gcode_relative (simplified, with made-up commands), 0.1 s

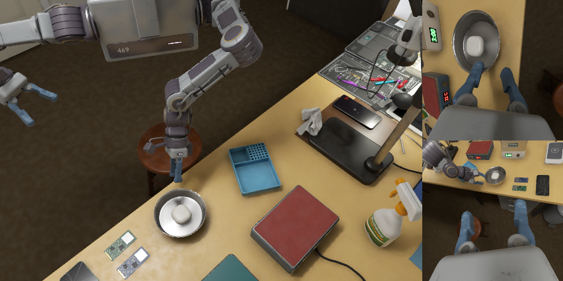R 326 -291 1071, 47 67 -58, 82 -57 1, 72. L 439 1 835, 57 -17 -80, -82 -21 -54, 30. Base. Camera 940 -4 1662, -58 13 -80, 22 98 0

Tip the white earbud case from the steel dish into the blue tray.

T2 G91 G1 X5.0 Y-1.7 Z-9.9 A0.1 B0.3 C-0.3 S30.0
